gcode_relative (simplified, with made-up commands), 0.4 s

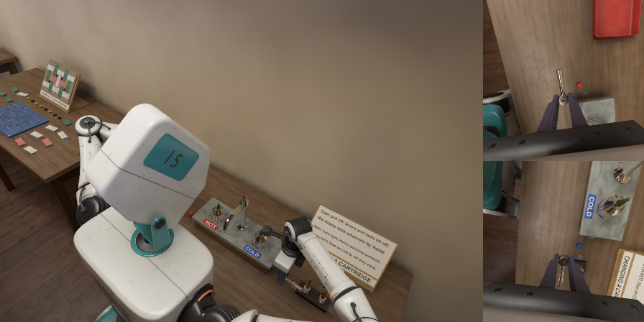R 353 -253 986, 0 0 -100, 100 7 0, 23. L 344 234 972, 0 0 -100, 100 7 0, 23. Base. Camera -149 -398 1886, 62 44 -65, 63 -77 7

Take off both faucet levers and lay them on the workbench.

T1 G91 G1 X-1.8 Y-2.8 Z-86.0 A0.0 B0.0 C0.0 S0.0
T2 G91 G1 X-0.9 Y0.5 Z-79.0 A0.0 B0.0 C0.0 S0.3
